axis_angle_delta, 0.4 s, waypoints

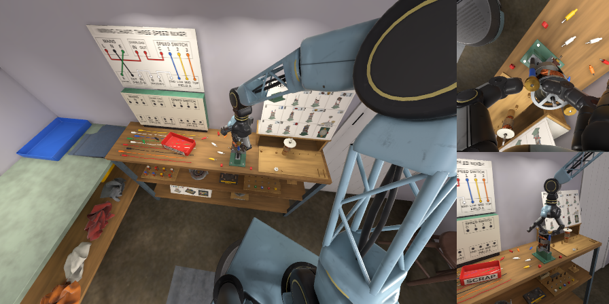R 465 458 187, 0 0 -100, 47 88 0, 30, tips 0 -28 157, 30 124 157, 0 25 160, -30 124 157. Camera 14 242 805, 50 31 -81, 53 -85 0

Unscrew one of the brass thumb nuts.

position: 0.0 0.0 0.0; rotation: -0.01 0.02 1.00 5.2; gripper: 1.8; thumb: 0.0 0.3 0.0; index: 0.0 0.1 0.0; middle: 0.0 -0.4 0.0; ring: 0.0 0.1 0.0
